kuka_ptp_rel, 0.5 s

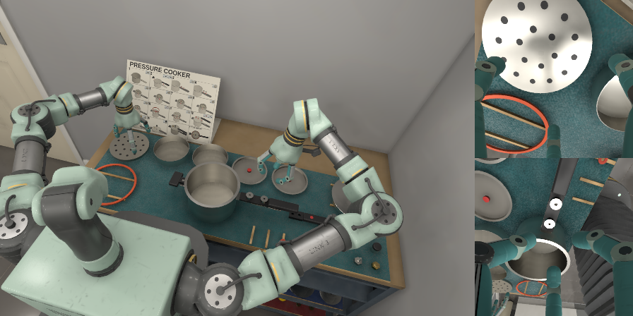R joints 104 56 -84 103 -110 122 24, 450 -272 270, -6 19 -98, -97 23 10, 46, tips 0 -31 146, 27 16 147, -26 15 146. L joints 91 39 -98 72 -118 101 -28, 594 304 98, -1 1 -100, 87 -49 -2, 121, tips 0 73 149, 58 -34 150, -57 -33 151. Torso joints 302. Base. Camera -120 -245 976, 64 10 -76, 24 -97 7

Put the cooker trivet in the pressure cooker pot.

R: PTP_REL {A1 -0.48, A2 -0.28, A3 0.85, A4 0.08, A5 0.52, A6 -0.49, A7 2.67}
R: GRIP(45.7)
L: PTP_REL {A1 0.25, A2 0.11, A3 0.09, A4 1.12, A5 -0.11, A6 0.31, A7 0.86}
L: GRIP(120.8)
L: SET_thumb({thumb_x 0.0, thumb_y -15.8, thumb_z 0.1})
L: SET_index({index_x -5.1, index_y 2.4, index_z -0.5})
L: SET_middle({middle_x 5.8, middle_y 3.5, middle_z -0.9})
